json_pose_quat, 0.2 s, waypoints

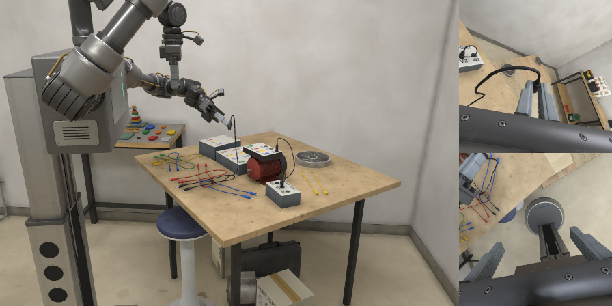R 312 54 524, 0 0 -100, 0 -100 0, 110. L 498 168 343, 58 -72 -38, -47 -68 56, 10. Base. Camera 367 -1183 709, 10 94 -34, 99 -10 0
{"right": {"position": [0.312, 0.054, 0.524], "rotation": [0.000, -1.000, 0.000, 0.000], "gripper": 0.110}, "left": {"position": [0.498, 0.168, 0.343], "rotation": [0.385, 0.825, -0.100, 0.400], "gripper": 0.010}, "base": [0.000, 0.000, 0.000]}

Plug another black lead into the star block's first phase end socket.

{"right": {"position": [0.312, 0.055, 0.524]}, "left": {"position": [0.529, 0.171, 0.324], "rotation": [0.327, 0.838, -0.041, 0.435], "gripper": 0.000}}
